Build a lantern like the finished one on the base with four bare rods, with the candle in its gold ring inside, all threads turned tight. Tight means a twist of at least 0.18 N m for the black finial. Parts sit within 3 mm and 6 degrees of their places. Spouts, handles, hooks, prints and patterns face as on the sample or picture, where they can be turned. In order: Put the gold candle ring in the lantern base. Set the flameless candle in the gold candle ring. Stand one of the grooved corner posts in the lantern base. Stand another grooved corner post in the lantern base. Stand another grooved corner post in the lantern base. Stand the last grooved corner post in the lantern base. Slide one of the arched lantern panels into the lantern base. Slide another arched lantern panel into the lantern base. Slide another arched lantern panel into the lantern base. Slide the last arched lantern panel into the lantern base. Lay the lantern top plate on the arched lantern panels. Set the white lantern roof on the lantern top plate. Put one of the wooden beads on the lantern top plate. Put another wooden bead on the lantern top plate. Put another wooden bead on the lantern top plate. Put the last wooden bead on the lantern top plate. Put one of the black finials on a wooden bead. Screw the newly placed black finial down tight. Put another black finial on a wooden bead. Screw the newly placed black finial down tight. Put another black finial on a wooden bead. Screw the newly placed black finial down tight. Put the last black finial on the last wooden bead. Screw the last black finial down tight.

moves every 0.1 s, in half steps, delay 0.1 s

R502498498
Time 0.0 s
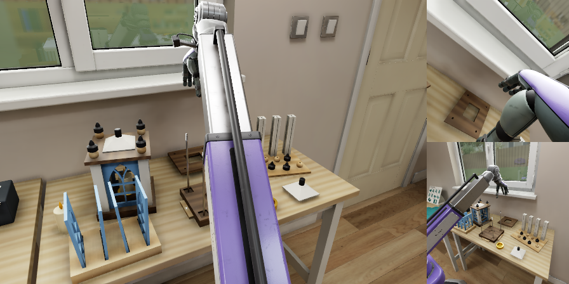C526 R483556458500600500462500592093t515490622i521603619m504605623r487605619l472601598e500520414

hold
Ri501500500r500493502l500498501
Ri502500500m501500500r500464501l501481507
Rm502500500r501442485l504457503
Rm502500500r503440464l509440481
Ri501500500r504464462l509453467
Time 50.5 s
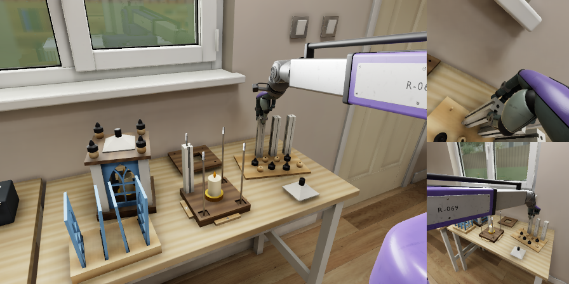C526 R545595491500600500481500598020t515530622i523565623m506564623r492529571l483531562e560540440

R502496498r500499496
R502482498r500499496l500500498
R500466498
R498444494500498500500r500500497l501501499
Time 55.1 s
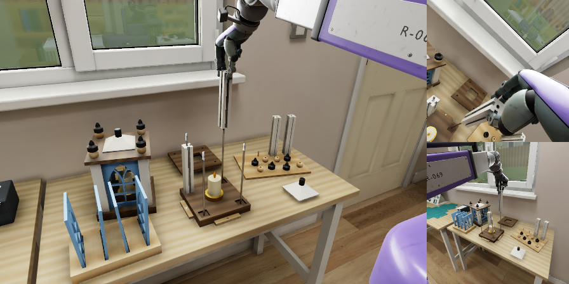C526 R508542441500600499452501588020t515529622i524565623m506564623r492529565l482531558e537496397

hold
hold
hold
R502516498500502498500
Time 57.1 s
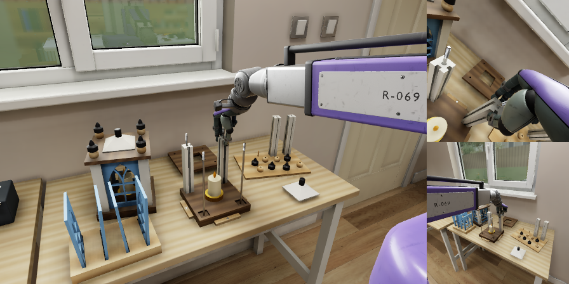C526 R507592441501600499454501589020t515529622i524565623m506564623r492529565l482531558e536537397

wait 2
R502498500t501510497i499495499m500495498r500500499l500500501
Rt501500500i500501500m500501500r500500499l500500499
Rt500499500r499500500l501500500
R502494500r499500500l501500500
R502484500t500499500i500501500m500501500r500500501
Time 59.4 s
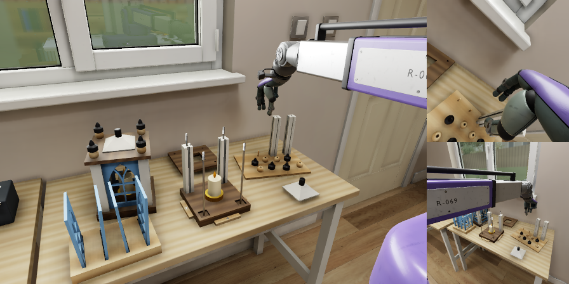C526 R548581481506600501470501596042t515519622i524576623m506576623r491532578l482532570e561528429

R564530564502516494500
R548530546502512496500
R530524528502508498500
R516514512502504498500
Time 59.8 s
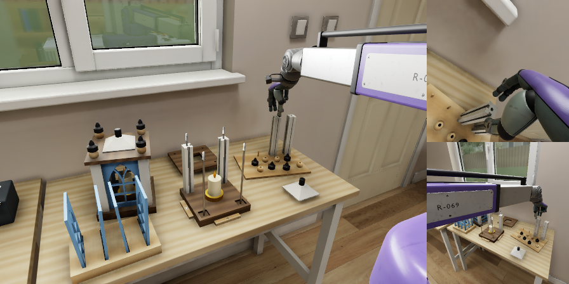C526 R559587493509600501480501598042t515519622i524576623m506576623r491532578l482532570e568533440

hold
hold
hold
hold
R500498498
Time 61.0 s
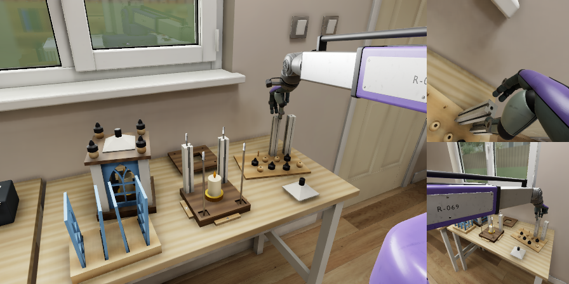C526 R560592494510599502481500598035t515523622i524573623m506573623r491532578l482532570e568537442

R502522498t500505500i500496500m500495500
Rt500505500i500496500m500495500
R502502498t500505500i500496500m500495500
Rt500505499i500496500m500495500
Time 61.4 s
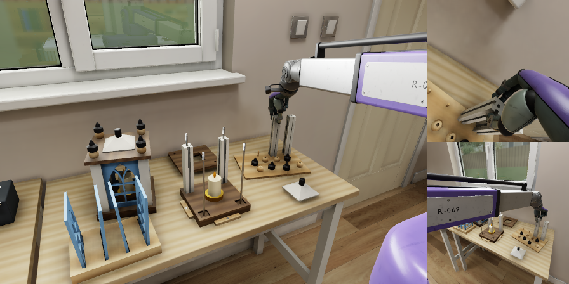C526 R560595494510599502481500598024t515528623i524568623m506567623r491532578l482532570e568540442

Rt500501499i500496500m500499500
Rt500501499i500498500m500498499
Rt501509497i499498499m500495498r500499498l501500500
Rt502517495i499495499m500492497r500499496l501499496
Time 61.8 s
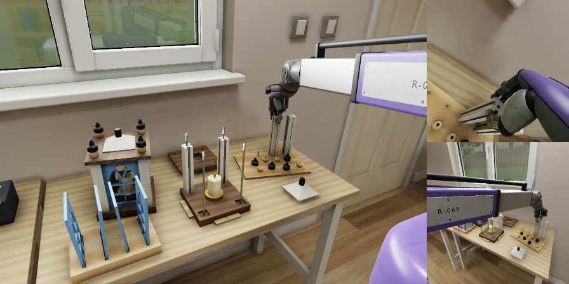C526 R560595494510599502481500598023t515528622i524566623m506566623r491532578l482532570e568540442

Rt502522492i499492498m499490496
Rt502520493i499491498m499489496r500499496l502499496
R502488498t501519493r500499496l502500496
R502472498r500499496l501500496
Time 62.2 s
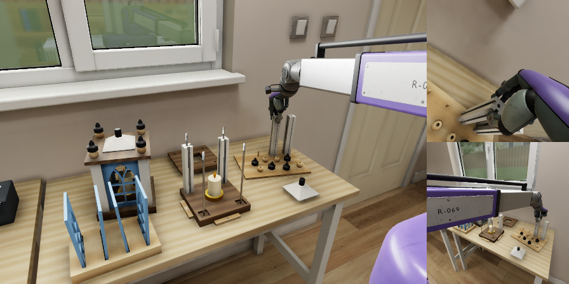C526 R560594494510599502481500598020t515531622i524566623m506565623r492530574l483531564e568540442

R498450492500502500500r500499496l501499496
R492432482500504500500r500499496l500499496
R482422462500512500500r500499496
R470422436500520500500r500499496l500500498
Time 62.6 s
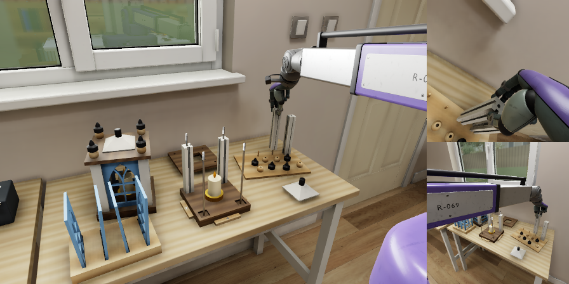C526 R558583490510599501485500599020t515531622i524566623m506565623r492529569l483530559e566530438

R460424416500526500500r500500496l500501498
R456428408500530500500
R456434406500534500500r500500496
R454434406498536500500
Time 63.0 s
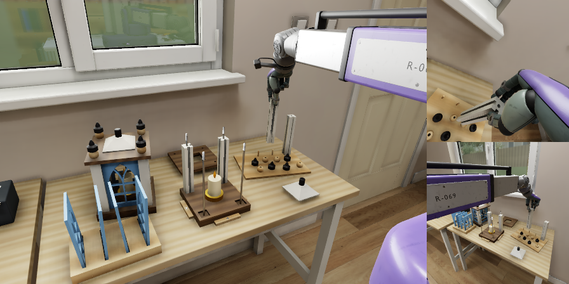C526 R550569473510599500505500600020t515531622i524566623m506565623r492529566l483531557e555518421

R454436404498534500500
R454438404498534500500
R454440404498532500500
R452440404498528500500
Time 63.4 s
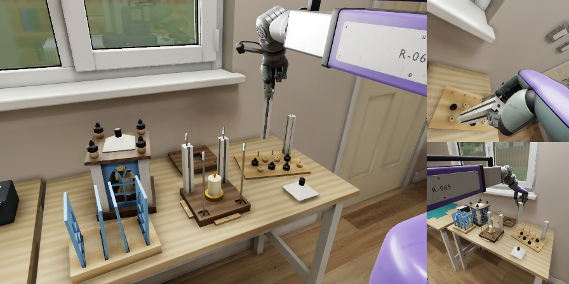C526 R542558457509600498525500597020t515531622i524566623m506565623r492528565l483531557e546510409

R452442402498520500500
R452442400498512500500
R452444400
R452446400
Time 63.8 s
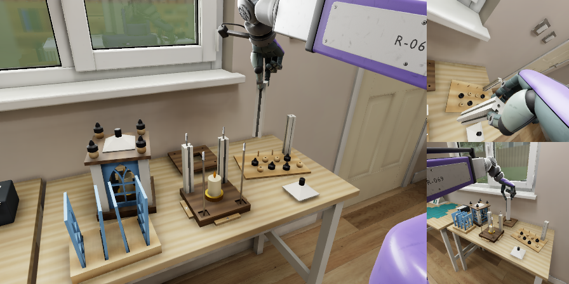C526 R531546435509600496537500593020t515531622i524566623m506565623r492528565l483531557e534499389

R452452402
R454458404
R462476420498500500500
R476500448
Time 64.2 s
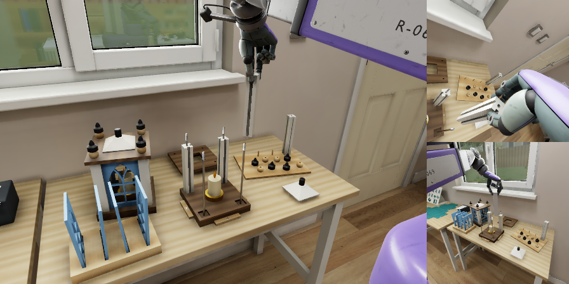C526 R522538417509600497537500593020t515531622i524566623m506565623r492528565l483531557e527493373

R490514476
R498510492
hold
R502498500
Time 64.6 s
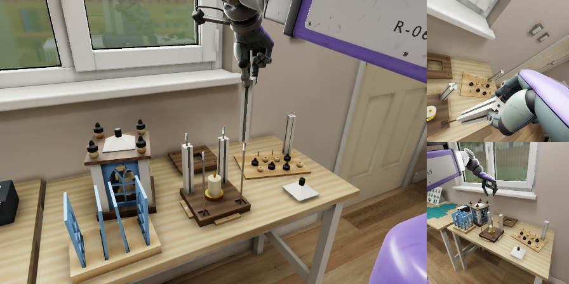C526 R520540414509599496537500593020t515531622i524566623m506565623r492528565l483531557e526494371

hold
hold
hold
R504500500
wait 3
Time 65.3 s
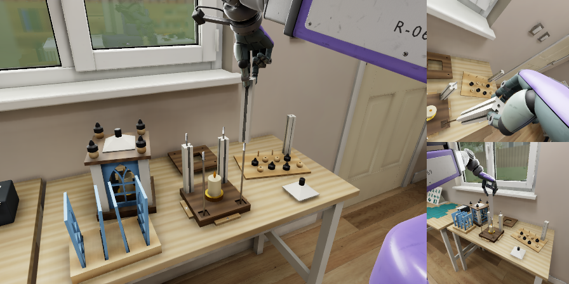C526 R521540414509599496537501593020t515531622i524566623m506565623r492528565l483531557e526494371

Rt501518494i499491498l501500503
hold
hold
hold
Rl501500503
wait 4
R502502502
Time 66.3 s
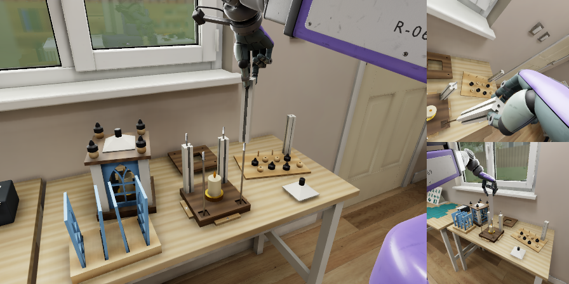C526 R521540414509599496537501593020t515530622i524566623m506565623r492528565l483531559e526494371

R502508502
R502510502
R502508500
R502508500
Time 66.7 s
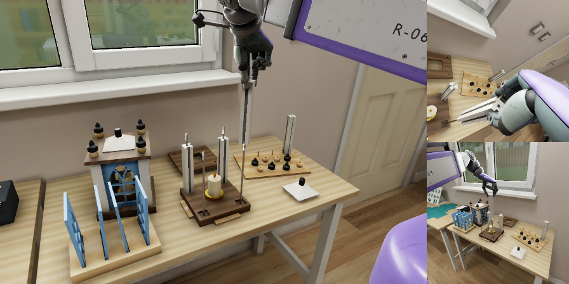C526 R520542414509599496537501593020t515530622i524566623m506565623r492528565l483531559e526496371

R504508500
hold
hold
hold
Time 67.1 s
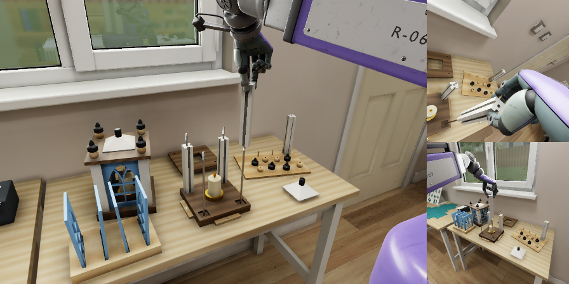C526 R521543414509599496537501593020t515530622i524566623m506565623r492528565l483531559e526497371

R502514498500502500500
R502532498502506500500
R502554500502516500500
R502570500500528500500
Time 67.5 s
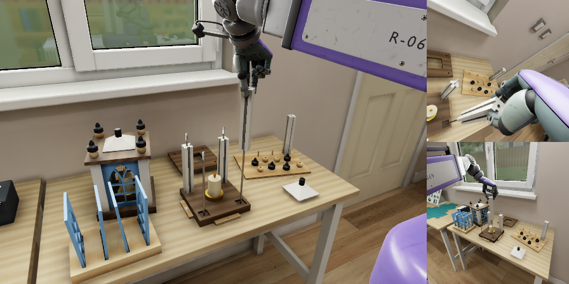C526 R521547414509599496540500592020t515530622i524566623m506565623r492528565l483531559e526499371

R502586500500544500500
R502596500500554500500
R502600502500558500500
R504600502500558500500
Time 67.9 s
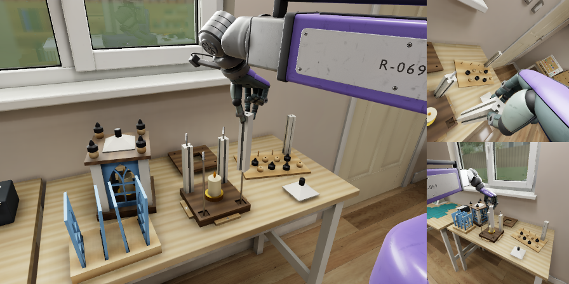C526 R521568414507599493569500572020t515530622i524566623m506565623r492528565l483531559e518517377

R504594500500556500500
R504588500500548500500
R502572500498530500500
R502552500
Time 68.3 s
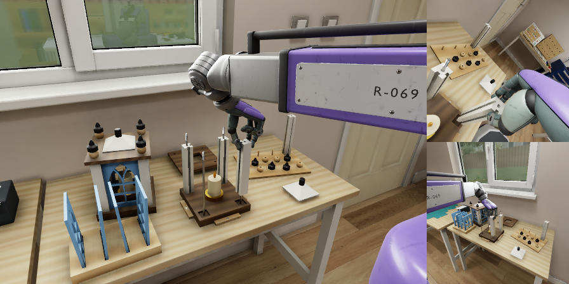C526 R521586414505599491589500547020t515530622i524566623m506565623r492528565l483531559e513532384

R502534500500502502500
R504522500
R504516500
R502514500500500500500
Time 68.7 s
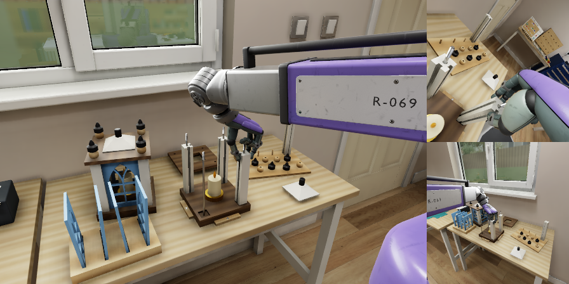C526 R521592414504599491589500546020t515530622i524566623m506565623r492528565l483531559e513537385

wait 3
Rt501509497i499496499m500495498r500500499l500500501
Rt499500500i500499500m500499500r500500499l500500499
Rt500499500i500501500m500501500r500500499l501500500
R502494500r499500500l501500500
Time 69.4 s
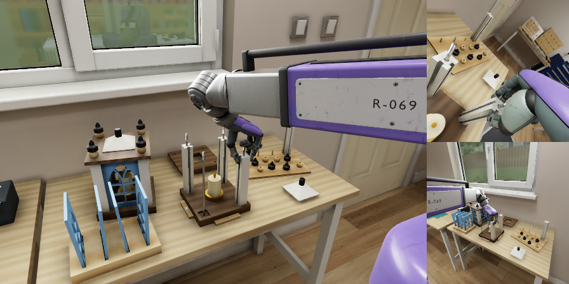C526 R521593414505599491589500546023t514528622i524566623m506566623r492528565l483531558e513538385

R502484500t500500499i500501500m500501500r499500500l500500501
R502468500t500499500i500501500m500501500r499500500
R502444500t500495500i500505500m500505500r500500501
R506426502t500491500i500509500m500508500r500500503l500501504
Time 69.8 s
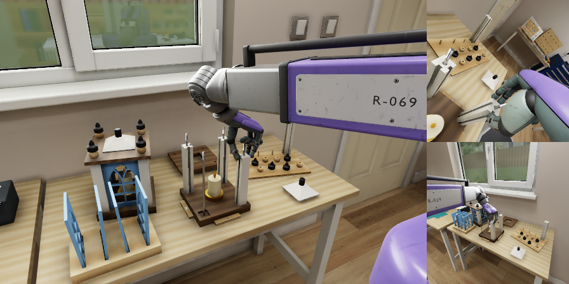C526 R521587414505599491589500546027t514527622i524569623m506569623r492528566l482531559e513533385

R516422520t501493500l500501508
R532428542i500504500r500502506l500500505
R548448568i499500500r500502506l501500506
R560472586i500499500l500501506
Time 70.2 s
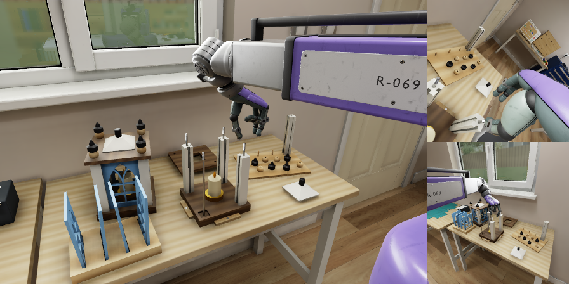C526 R526573422504599491589500546041t515520622i524576623m506575623r492530573l482531565e517521391

R564492596r499501503
R566500598r499501503
R566504596502502500500l501501502
R566508596504506500500
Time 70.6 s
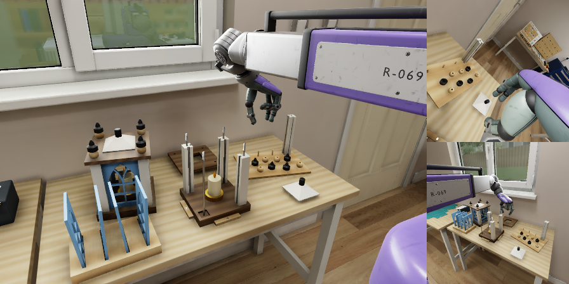C526 R537572438504599490589501545041t515520622i524575623m506575623r491531577l481532570e524521404

R566512596504508502500
R566514596506512502500
R566516596506514502500
R566518596506516500500
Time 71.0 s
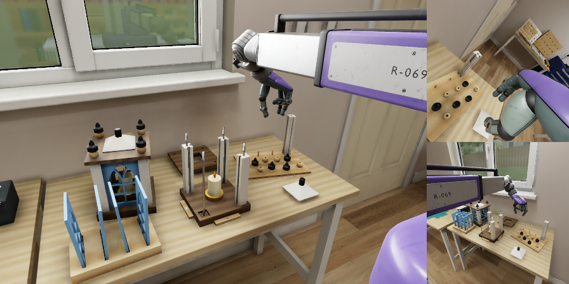C526 R549575457503600492592501539041t515520622i524575623m506575623r491531578l482532570e534523422

R566522594508516500500
R566524594508516502500
R564526592508516502500
R562526590506516502500
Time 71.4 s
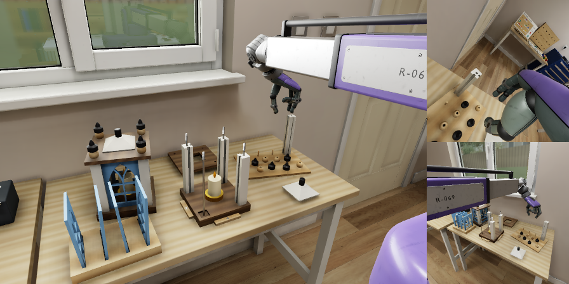C526 R562580477501600496596501529041t515520622i524575623m506575623r491531578l482532570e543526441

R558528584506514500500
R552530576506512500500
R540530556
R526526536504504500500
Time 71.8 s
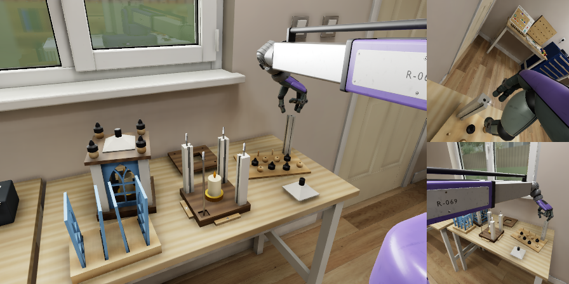C526 R573586494500600499598500520041t515520622i524575623m506575623r491531578l482532570e553533461

R514514516
hold
hold
hold
hold
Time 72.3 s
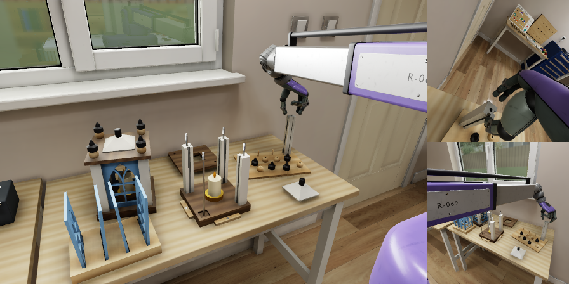C526 R575589497500600500598500519041t515520622i524575623m506575623r491531578l482532570e555535463

hold
R498498498
hold
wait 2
R502514498t500502500i500499500m500497500
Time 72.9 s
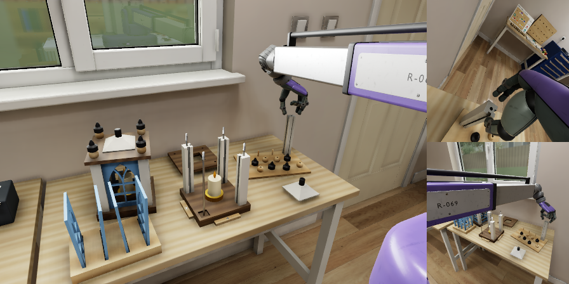C526 R575589497500600500598500519041t515520622i524575623m506575623r491531578l482532570e554535463

R502530496t500505500i500496500m500494500
R502532498i500496500m500494500
R502522498t500504500i500496500m500494500
Rt500504500i500496500m500494500
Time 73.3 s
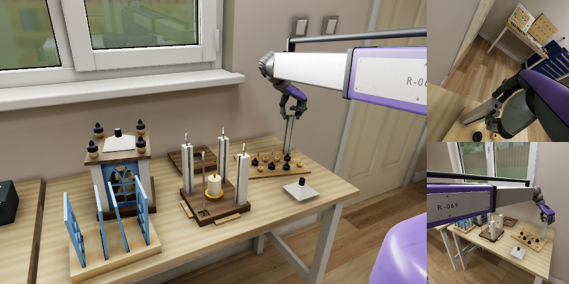C526 R575594497500600500598500519031t515524622i524571623m506569623r491531578l482532570e554540463

R502502498t500504500i500496500m500494500
Rt500504500i500496500m500494500
Rt500499500i500496500m500499499
Ri500496500
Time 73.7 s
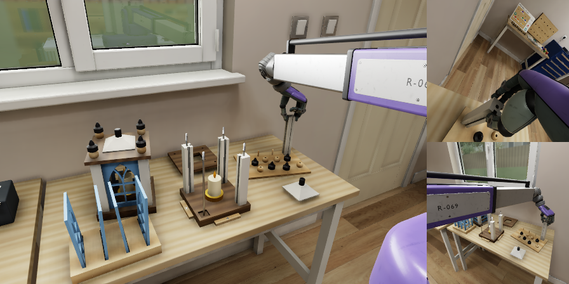C526 R575595496500600500598500519024t515527622i524567623m506564624r491531578l482532570e554541463

Ri500496500
Ri500495500
Rt500506499i499498500m500498500
Rt501514496i499496499m500495498r500499496l501500498
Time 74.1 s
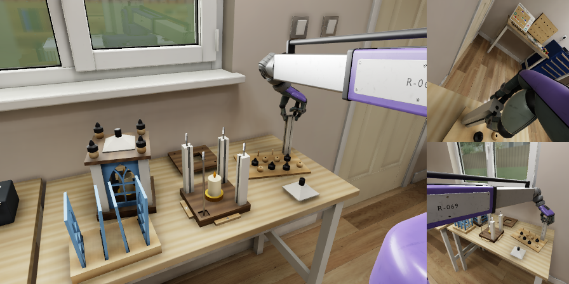C526 R575595497500600500598500519024t515525622i524563623m506564623r491531578l482532570e554541463

Rt502521493i498493498m500491497l502499496
Rt502520493i499490497m500491496r500499496
Ri499489497m499490496r500499496l502499496
Rr500499496l501499496
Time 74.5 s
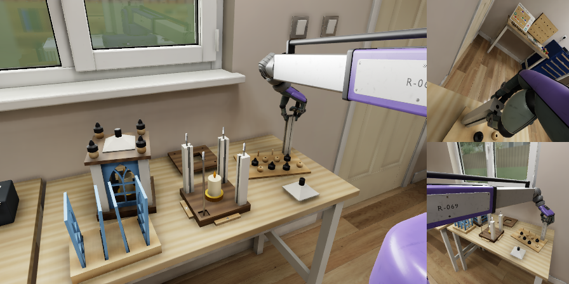C526 R575595496500600500598500519020t515528621i524563623m507563622r491530574l483531566e554541463

Rr500499496l501499496
Ri498490498r500499496l501500496
Rr500499496l501500497
Rr500499496l501500502
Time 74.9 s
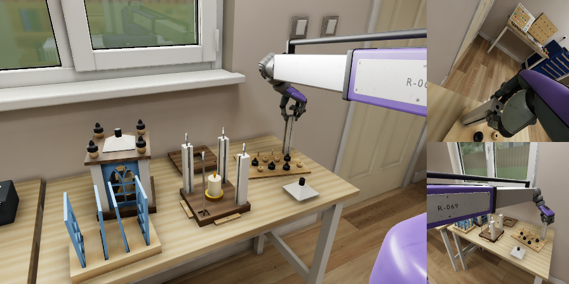C526 R575595496500600500598500519020t515528622i524563623m506563622r492529570l483530560e554541463

Rl501500502
Rr500500498
Rl501500502
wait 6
R500480498
R498462496
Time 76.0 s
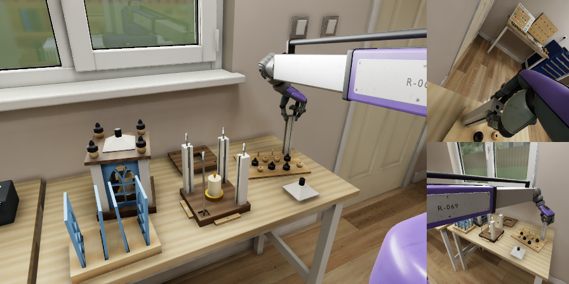C526 R575594496500600500598500519020t515528622i524563623m506563622r492529569l484530561e554540463

R490440486500494500500
R480430472500484500500
R460428450500468500500
R444434430500452500500
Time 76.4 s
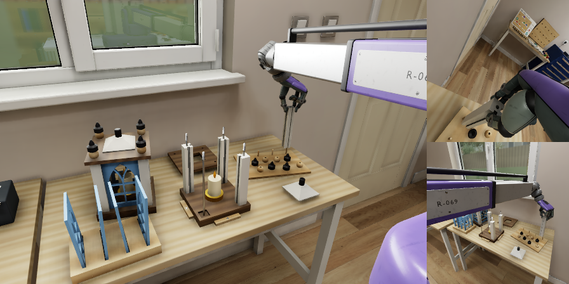C526 R571581492500600500596500530020t515528622i524563623m506563622r492529569l484530561e552529455

R432442418500442500500
R430446414498436502500
R432450418498436502500
R436452420500434502500
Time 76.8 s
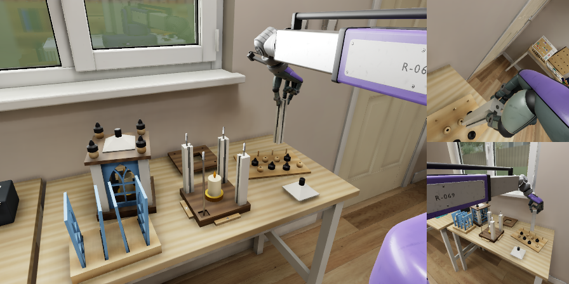C526 R557571476500600499575500566020t515528622i524563623m506563622r492529569l484530561e547520431

R438456424500434500500
R440460426500434500500
R442460430498434502500
R442462430498432502500
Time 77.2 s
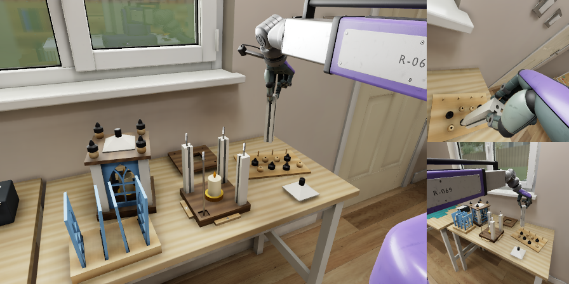C526 R546564463501600500544500590020t515528622i524563623m506562622r492529569l484530561e546514415

R442462430498432502500
R444464432500434502500
R444462432500434502500
R442464432498434502500
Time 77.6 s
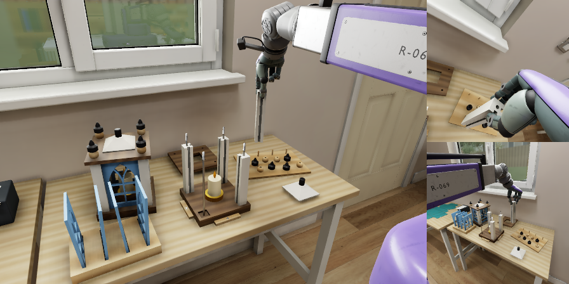C526 R534556449501600500499500600020t515528622i524563623m506563622r492529569l484530561e548508400

R442466430498434502500
R442466430498434502500
R440464428498432502500
R438462426498432500500
